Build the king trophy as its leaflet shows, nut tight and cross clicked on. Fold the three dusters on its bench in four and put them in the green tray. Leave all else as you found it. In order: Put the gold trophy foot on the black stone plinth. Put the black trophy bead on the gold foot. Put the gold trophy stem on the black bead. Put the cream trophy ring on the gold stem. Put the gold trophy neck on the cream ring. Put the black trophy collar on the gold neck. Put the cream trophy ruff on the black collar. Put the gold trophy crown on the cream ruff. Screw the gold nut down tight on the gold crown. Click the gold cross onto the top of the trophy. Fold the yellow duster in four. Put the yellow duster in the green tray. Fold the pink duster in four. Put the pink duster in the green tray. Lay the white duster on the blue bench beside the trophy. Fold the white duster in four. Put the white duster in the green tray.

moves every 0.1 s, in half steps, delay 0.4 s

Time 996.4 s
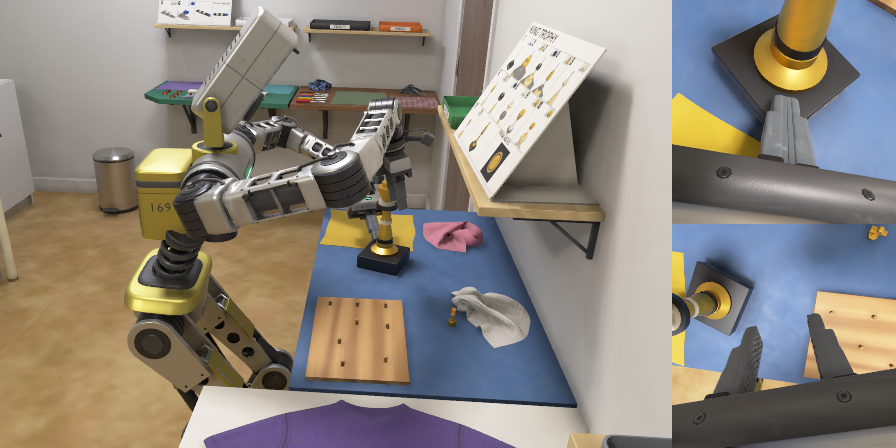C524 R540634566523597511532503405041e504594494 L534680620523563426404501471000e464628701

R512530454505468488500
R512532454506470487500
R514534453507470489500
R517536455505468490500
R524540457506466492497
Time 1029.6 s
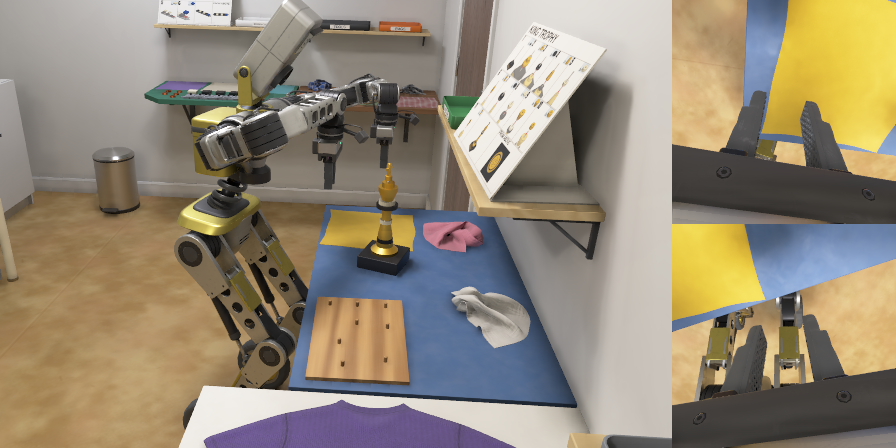C524 R501646626500600499484499401033e467591561 L543655685500600500485500401032e536608758

R498554532500498500500e531510519 L530530417
R497556528e532516521 L532532416
R497556524e529522518 L531530414
R498556520 L531530414
R499558515 L530534417
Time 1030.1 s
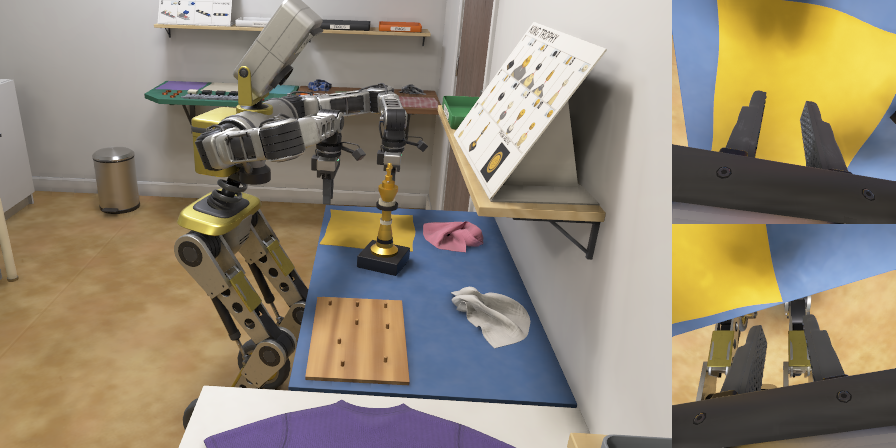C524 R500659634500600500485500401033e476595567 L548665665500600501486501401032e544611736

R498560513502498499500 L525538420
R499554509 L518544433
R500546506 L512546446
R502536506 L507540462
R501528502 L504530473
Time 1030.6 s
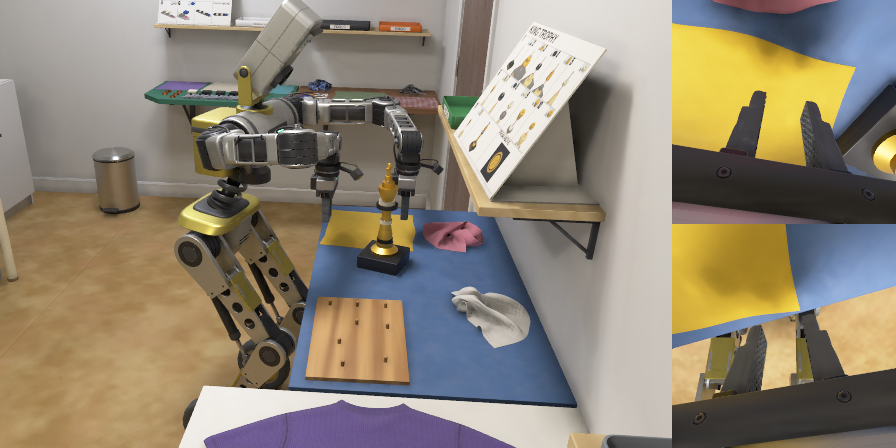C524 R499676639500600500486500401033e483603571 L556675642500600501486501401032e545616713

R500514500 L502516487
hold
hold
hold
L500500500
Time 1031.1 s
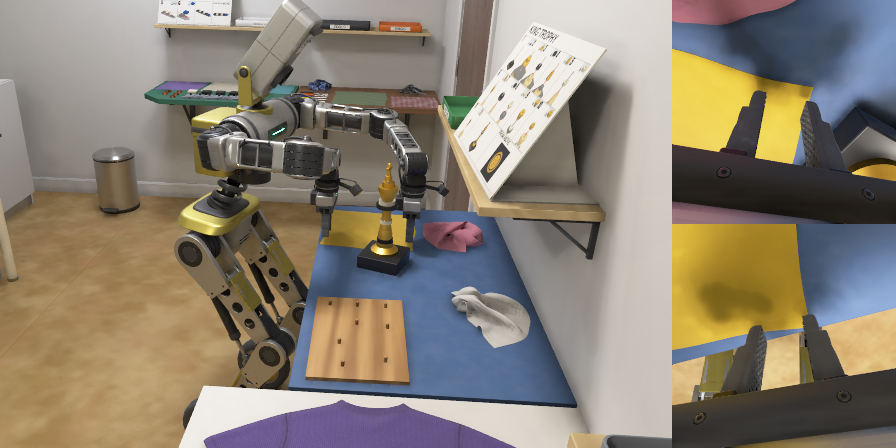C524 R499685640500600500486500401033e486608572 L557685632500600500486500401032e542621702

R500498500
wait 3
R500510500 L498510501
R498522501 L499522503
R500526500 L499526503
R500524500 L499524503
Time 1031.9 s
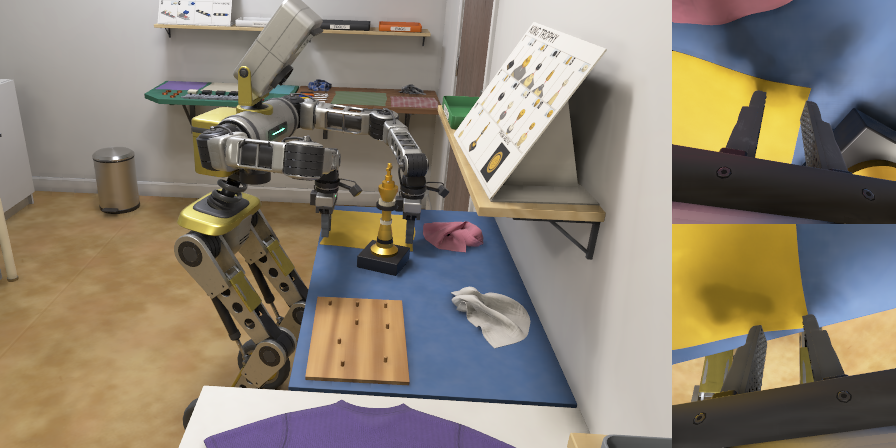C524 R499684640500600500486500401033e486608572 L557684632500600500486500401032e542621702

R500514500 L500514500
R500504500
R500500500
L498500501
hold
